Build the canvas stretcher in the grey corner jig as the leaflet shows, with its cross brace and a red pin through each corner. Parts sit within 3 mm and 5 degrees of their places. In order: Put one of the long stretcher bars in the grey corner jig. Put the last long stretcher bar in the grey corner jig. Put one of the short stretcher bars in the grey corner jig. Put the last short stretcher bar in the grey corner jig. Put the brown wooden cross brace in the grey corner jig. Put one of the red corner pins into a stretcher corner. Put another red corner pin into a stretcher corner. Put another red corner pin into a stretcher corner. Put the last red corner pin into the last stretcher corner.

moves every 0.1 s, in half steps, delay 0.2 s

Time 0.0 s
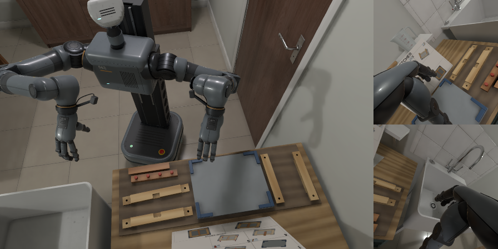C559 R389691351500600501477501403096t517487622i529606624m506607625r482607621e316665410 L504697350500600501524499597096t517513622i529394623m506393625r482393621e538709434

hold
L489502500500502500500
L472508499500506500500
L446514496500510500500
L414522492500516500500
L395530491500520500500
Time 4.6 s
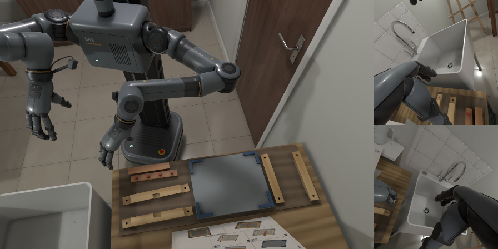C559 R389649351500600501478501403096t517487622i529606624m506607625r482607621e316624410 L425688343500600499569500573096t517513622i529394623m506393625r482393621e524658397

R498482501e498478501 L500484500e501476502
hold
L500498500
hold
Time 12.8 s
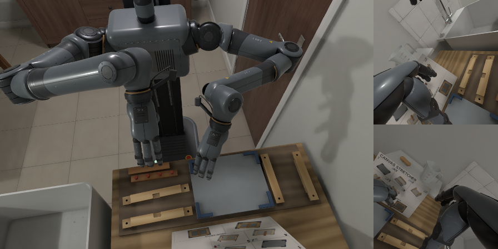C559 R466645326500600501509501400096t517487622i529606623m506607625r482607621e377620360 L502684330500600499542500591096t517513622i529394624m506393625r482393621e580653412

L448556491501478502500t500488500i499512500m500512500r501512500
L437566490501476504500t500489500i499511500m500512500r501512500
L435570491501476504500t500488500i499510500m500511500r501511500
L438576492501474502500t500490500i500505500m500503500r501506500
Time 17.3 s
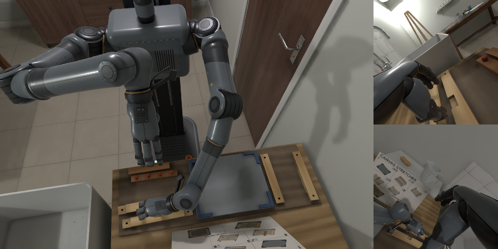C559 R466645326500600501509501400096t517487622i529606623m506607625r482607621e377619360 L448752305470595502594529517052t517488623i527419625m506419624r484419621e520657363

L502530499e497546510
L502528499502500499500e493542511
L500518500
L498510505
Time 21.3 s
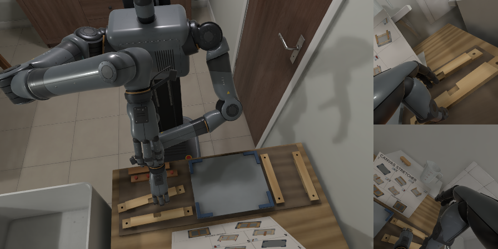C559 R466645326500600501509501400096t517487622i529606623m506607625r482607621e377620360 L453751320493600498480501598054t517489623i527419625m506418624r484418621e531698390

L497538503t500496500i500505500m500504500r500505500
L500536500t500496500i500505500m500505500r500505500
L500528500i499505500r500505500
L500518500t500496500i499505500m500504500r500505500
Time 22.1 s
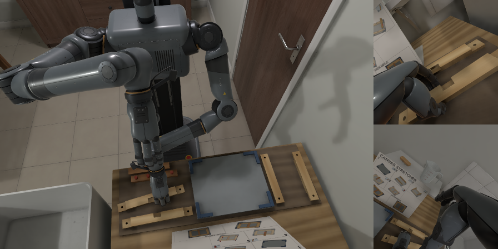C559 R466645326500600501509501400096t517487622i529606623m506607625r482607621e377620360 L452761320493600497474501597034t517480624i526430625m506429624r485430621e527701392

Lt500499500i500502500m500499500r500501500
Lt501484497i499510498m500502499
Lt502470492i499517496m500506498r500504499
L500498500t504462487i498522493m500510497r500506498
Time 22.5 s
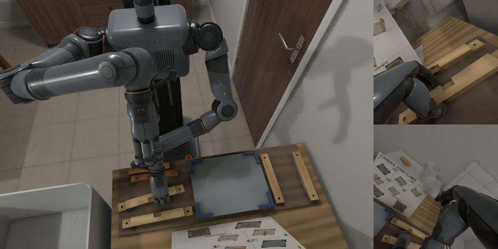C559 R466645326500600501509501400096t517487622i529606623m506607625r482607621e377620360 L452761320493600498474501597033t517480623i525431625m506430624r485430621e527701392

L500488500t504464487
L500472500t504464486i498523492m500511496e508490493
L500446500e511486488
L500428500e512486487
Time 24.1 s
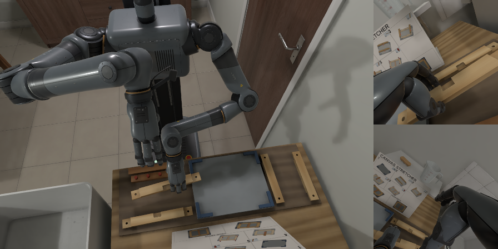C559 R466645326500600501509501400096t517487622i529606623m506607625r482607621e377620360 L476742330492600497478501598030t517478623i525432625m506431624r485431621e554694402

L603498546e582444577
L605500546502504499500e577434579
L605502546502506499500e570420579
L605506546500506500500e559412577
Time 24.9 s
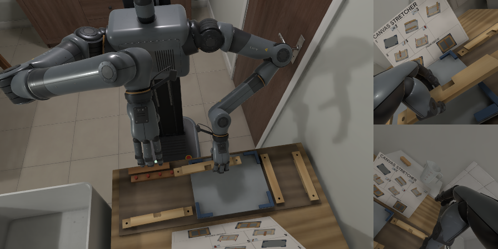C559 R466645326500600501509501400096t517487622i529606623m506607625r482607621e377619360 L521744350491600498486501599030t517478623i525432625m506431624r485431621e582662435

L565524528500504500500
L542526517
L520526508
L505522502
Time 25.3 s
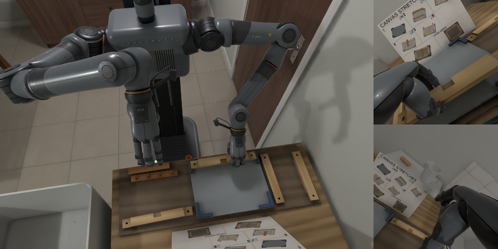C559 R466645326500600501509501400096t517487622i529606623m506607625r482607621e377619360 L536749357491600498488500599030t517478623i525432625m506431624r485431621e584651441

L498514501
hold
hold
L500498500
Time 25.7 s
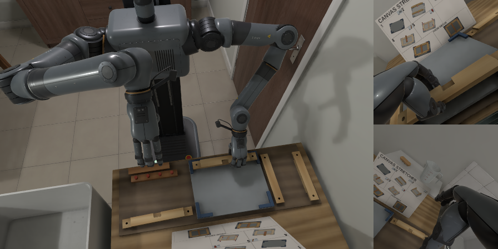C559 R466645326500600501509501400096t517487622i529606623m506607625r482607621e377619360 L536752357491600499488500599030t517478623i525432625m506431624r485431621e584654442

hold
L502504499
L504510499
L502510499t505464487r500505499
L500508500
L496504501
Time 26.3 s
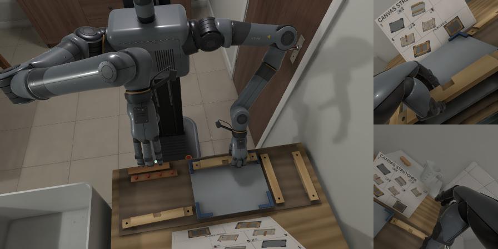C559 R466645326500600501509501400096t517487622i529606623m506607625r482607621e377619360 L537753357491600499488500599030t517478623i525432625m506431624r485431621e583655442

L494502500
L496506501
L499510503
L499514503499500503500
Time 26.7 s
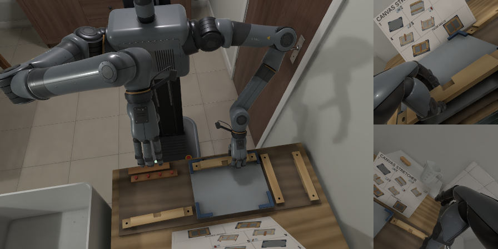C559 R466645326500600501509501400096t517487622i529606623m506607625r482607621e377619360 L536754357491600498488500599030t517478623i525432625m506431624r485431621e583657442

L501512502
L501508502
L501502502
hold
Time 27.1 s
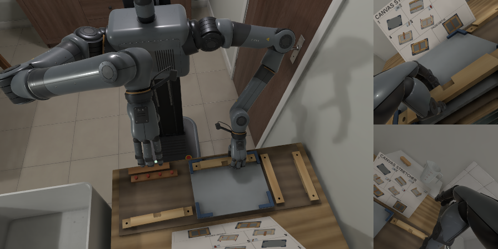C559 R466645326500600501509501400096t517487622i529606623m506607625r482607621e377619360 L536757357490599498489501599030t517478623i525432625m506431624r485431621e583659443

hold
Lt503472492i499518495m500508498r500504499
L500498500t501490498i500506498m500503499r500501500
Lt500501500i500499500m500499500r500499500
Lt500501500r500499500
Lt500501500i500498500m500498500r500498500
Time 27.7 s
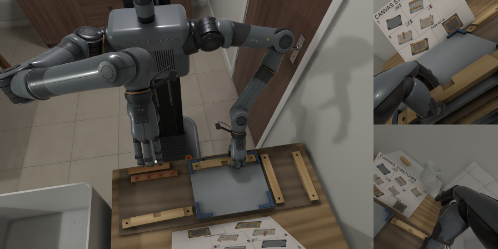C559 R466645326500600501509501400096t517487622i529606623m506607625r482607621e377619360 L536757357490599498489501599032t517479624i526431625m506431624r485431621e583659443

L500498500t500501500i500498500m500498500r500497500
L500488500t500505500i501495500m500495500r499494500
L500478500t500509500i501490500m500489500r499490500
L498476501i501490500m500490500r499491500
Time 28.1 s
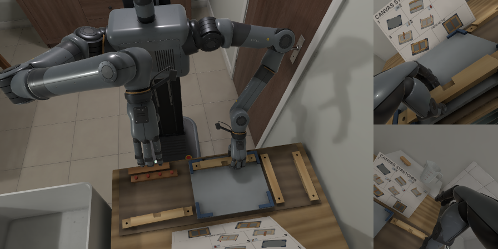C559 R466645326500600501509501400096t517487622i529606623m506607625r482607621e377619360 L536756357490599498488501599038t517482624i526427625m506427624r485427621e583658443

L497478499m500494500
L486478490t500501500
L469476479
L442476461
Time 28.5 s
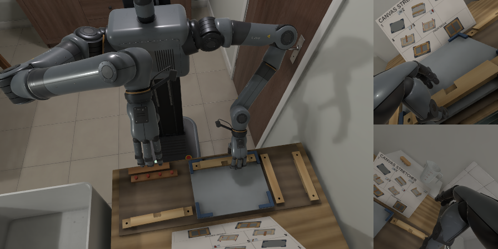C559 R466645326500600501509501400096t517487622i529606623m506607625r482607621e377619360 L535751356490599498488501599055t517489624i527418625m506418624r484418621e584654442

L417478446e488562447
L404482438502498499500e479578433
L401484435e467584425
L401488435e457582420
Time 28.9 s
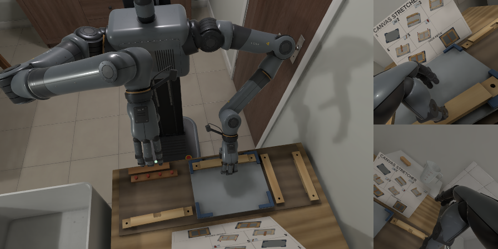C559 R466645326500600501509501400096t517487622i529606623m506607625r482607621e377619360 L520747346490599498488500599055t517489624i527418625m506418624r484418621e581666432

L401490435499500498500e447576417
L403492435499498498500e436568414
L403496435e428556415
L398498434e422546417
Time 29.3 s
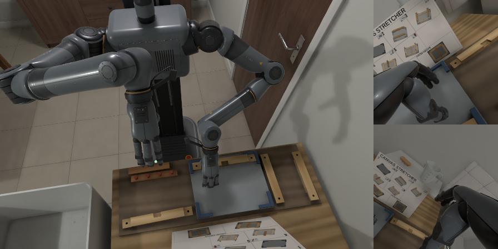C559 R466645326500600501509501400096t517487622i529606623m506607625r482607621e378620360 L499744332491600499487500599055t517489624i527418625m506418624r484418621e570682414

L401500435e416536419
L401504437499498498500e412528425
L403506435e405520430
L403510435500498500500e401512435
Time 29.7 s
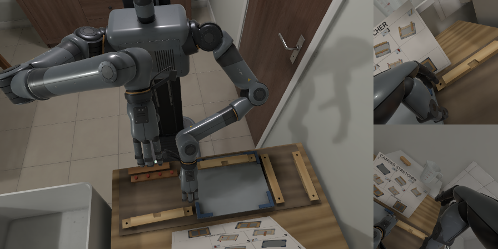C559 R466645326500600501509501400096t517487622i529606623m506607625r482607621e377619360 L477745318492600499486500599055t517489624i527418625m506418624r484418621e552691396

L403512437e398506440
L407516440e397498449
L417518445498498501500e401492461
L439520458
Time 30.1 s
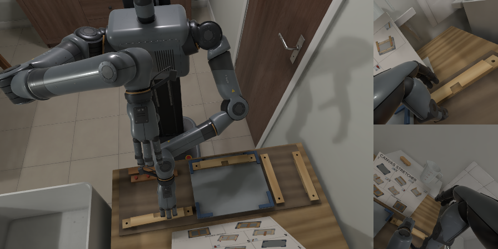C559 R466645326500600501509501400096t517487622i529606623m506607625r482607621e378620360 L456748304493600499486500599055t517489624i527418625m506418624r484418621e530692383

L463522475
L485516488498500501500
hold
hold
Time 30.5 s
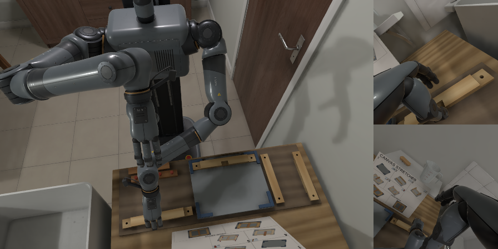C559 R466645326500600501509501400096t517487622i529606623m506607625r482607621e377619360 L447751297494600499485500599055t517489624i527418625m506418624r484418621e517691379

hold
L502516499t500497500i500503500m500503500r500503500
L502532499t500494500i500505500m500505500r500505500
L502538499m500505500
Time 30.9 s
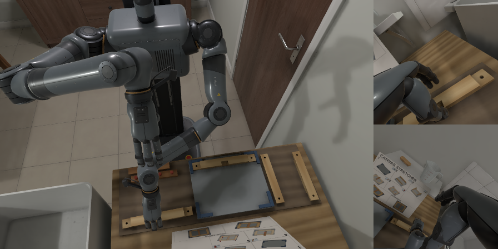C559 R466645326500600501509501400096t517487622i529606623m506607625r482607621e377619360 L447753297493600498485500599054t517489624i527418625m506418624r484418621e517691379

L500536500t500496500i500505500m500505500r500505500
L500528500t500496500i499505500m500505500r500505500
L500518500t500496500i499506500m500505500r500505500
Lt500496500i499506500m500505500r500505500
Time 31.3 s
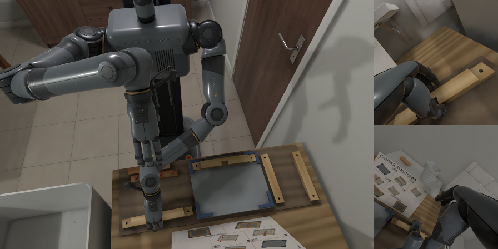C559 R466645326500600501509501400096t517487622i529606623m506607625r482607621e377619360 L447760297493600499485500599041t517483624i526425625m506425624r485425621e514693381

Lt500496500i499506500m500505500r500505500
Lt500496500i499506500m500505500r500505500
Lt500494499i500504499m500501500r501506500
Lt501479495i499511497m500504499r500503499
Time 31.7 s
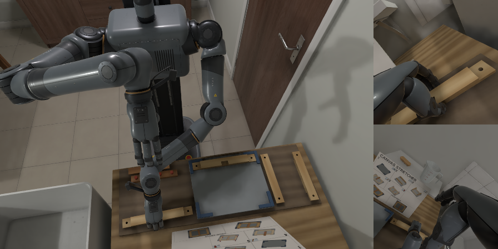C559 R466645326500600501509501400096t517487622i529606623m506607625r482607621e377619360 L447761297493600498485501599033t517480624i526431625m506430625r485431621e514693381

Lt503466489i499517494m500507497r500505498
Lt504462486i498520493m500509496r500506498
L500498500t504462486i498522493m500511496r500505499
L500488500
L500472500
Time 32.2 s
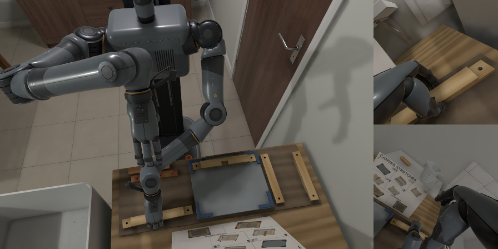C559 R466645326500600501509501400096t517487622i529606623m506607625r482607621e377619360 L447761297493600498485500599030t517478623i525432625m506431624r485431621e514693381

L500446500r500506498e519486489
L498428501e524482485
L500448500
L501480502
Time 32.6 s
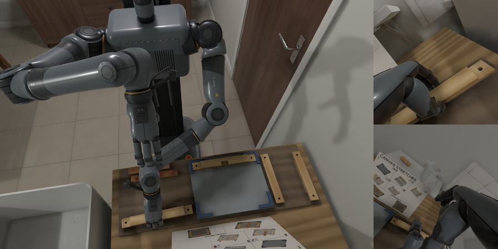C559 R466645326500600501509501400096t517487622i529606623m506607625r482607621e377620360 L447753297493600498485501599030t517478624i525432625m506431624r485431621e518691379

hold
hold
L516488503
L538474506
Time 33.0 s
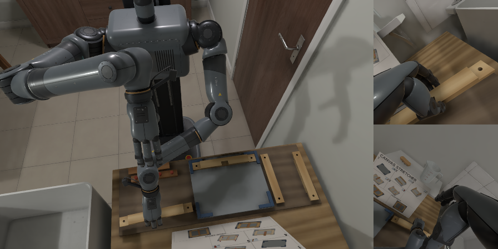C559 R466645326500600501509501400096t517487622i529606623m506607625r482607621e377620360 L447749297493600498485501599030t517478624i525432625m506431624r485431621e519690379

L573472508
L600478511e592494525
L613482515501502502500e601490532
L615484514e597486540
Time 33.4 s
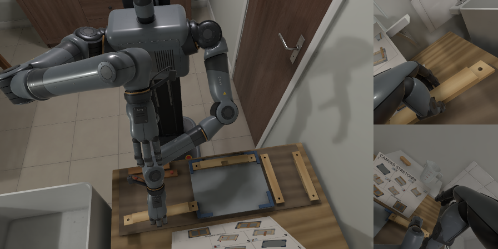C559 R466645326500600501509501400096t517487622i529606623m506607625r482607621e377620360 L458744299493600498485501599030t517478624i525432625m506431624r485431621e532690382

L618490516500502500500e593482546
L618494516500502500500e586478550
L618500516501504502500e580476552
L617502514e572472553
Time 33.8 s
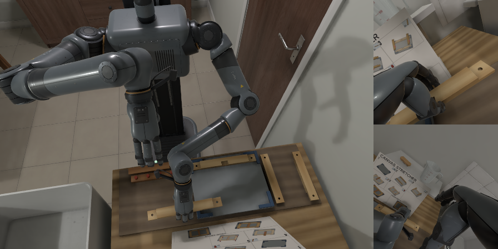C559 R466645326500600501509501400096t517487622i529606623m506607625r482607621e377619360 L483742302492600498487501599030t517478624i525432625m506431624r485431621e552686392

L617506514e565468553
L613510515501502502500e556466550
L612516516e549468548
L602520513e538472542
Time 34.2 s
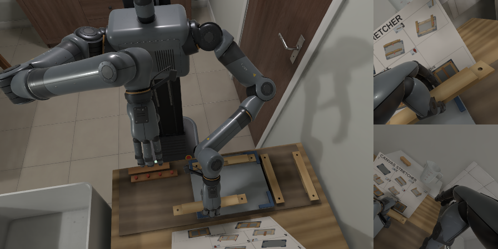C559 R466645326500600501509501400096t517487622i529606623m506607625r482607621e377619360 L508743305491600499488500599030t517478624i525432625m506431624r485431621e567680403

L575526509
L544528506
L520526503
L506522500
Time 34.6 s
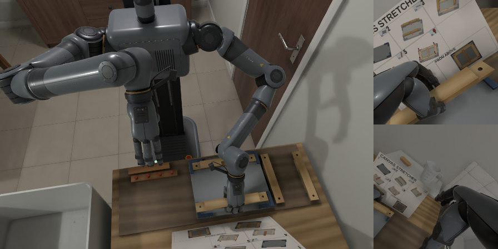C559 R466645326500600501509501400096t517487622i529606623m506607625r482607621e377619360 L527748308490599499489500599030t517478624i525432625m506431624r485431621e572676410

L500514500
L498504501500502500500t505462485i498522492r500505499
hold
hold
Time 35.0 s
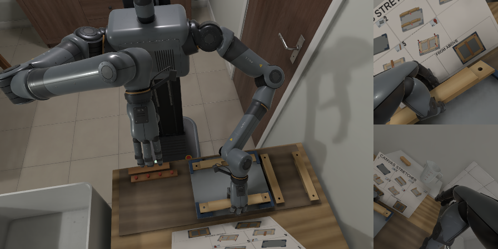C559 R466645326500600501509501400096t517487622i529606623m506607625r482607621e377619360 L529752308490599499489500599030t517478624i525432625m506431624r485431621e571678410

L500506500
L500512500
L500512500
L500508500
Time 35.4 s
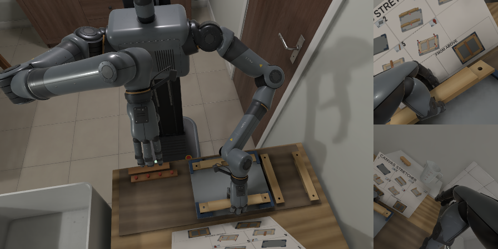C559 R466645326500600501509501400096t517487622i529606623m506607625r482607621e377619360 L529753308490599499490500599030t517477623i525432625m506431624r485431621e571678410

L503504501
L504502501
L504504499499500498500
L499510498
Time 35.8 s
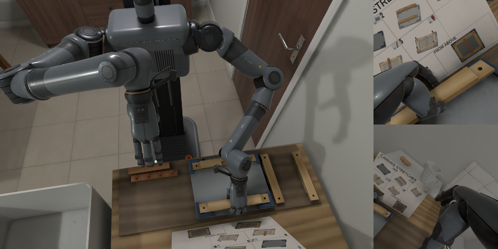C559 R466645326500600501509501400096t517487622i529606623m506607625r482607621e377619360 L529754308490599499490500599030t517477623i525432625m506431624r485431621e571679410

L499514498501500497500
L497512499
L497506499
hold
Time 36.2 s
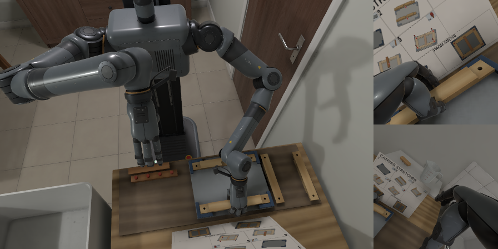C559 R466645326500600501509501400096t517487622i529606623m506607625r482607621e377619360 L529757307491600500490499599030t517477623i525431625m506431624r485431621e569680409

hold
L500498500t503471491i499517495m500508498r500504499
Lt501490498i500506499m500503499r500501500
Lt500501500i500499500m500499500r500499500
L500498500t500501500i500499500m500499500r500499500
Lt500501500i500498500m500498500r500498500
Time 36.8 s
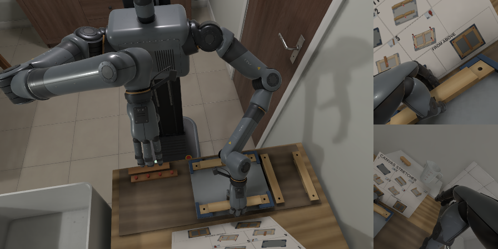C559 R466645326500600501509501400096t517487622i529606623m506607625r482607621e377619360 L529757307491600500490499599032t517479624i526431625m506430625r485431621e569681409

L500496500t500501500i500498500m500498500r500497500
L500486500t500505500i501495500m500495500r499494500
L500478500t500509500i501490500m500490500r499490500
L500476500t500507500
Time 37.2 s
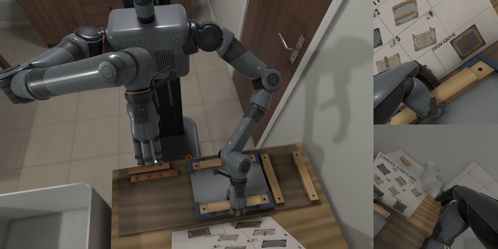C559 R466645326500600501509501400096t517487622i529606623m506607625r482607621e377619360 L529756307491600500490499599038t517482624i526427625m506427625r485427621e570680409

L503480501500498500500t500503500
L511476507500490500500m500499500
L523474517500480500500
L546474528500462500500
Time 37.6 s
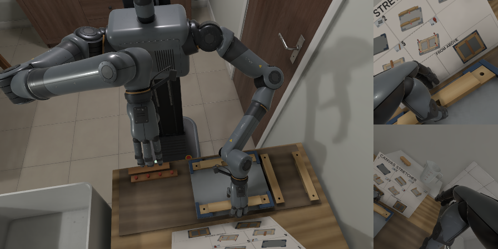C559 R466645326500600501509501400096t517487622i529606623m506607625r482607621e377619360 L530751308492600499487500599053t517488624i527419625m506419625r484419621e571678410

L562478537500446500500e518490534
L572482542499438498500
L577484543501434497500
L577490543502434499500
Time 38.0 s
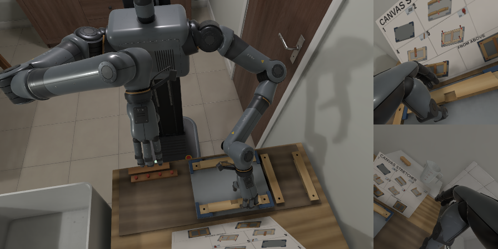C559 R466645326500600501509501400096t517487622i529606623m506607625r482607621e377620360 L542746315493600496453500588053t517488624i527419625m506419625r484419621e575676418

L576496541502434499500
L577502543502434499500
L575504545502434499500e500504513
L577510545501434497500e498504507
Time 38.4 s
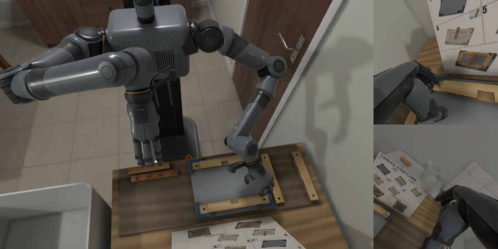C559 R466645326500600501509501400096t517487622i529606623m506607625r482607621e377620360 L559745324495600494417499555053t517488624i527419625m506419625r484419621e576677423

L577512543501434497500
L572518540502436499500
L566522538502442499500
L550528527502458499500
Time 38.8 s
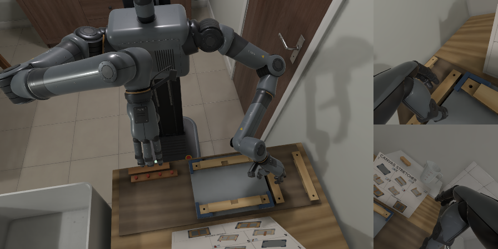C559 R466645326500600501509501400096t517487622i529606623m506607625r482607621e377619360 L575747333499600493401500510053t517488624i527419625m506419625r484419621e575679425

L531528517502474499500
L513518508500488500500
hold
hold
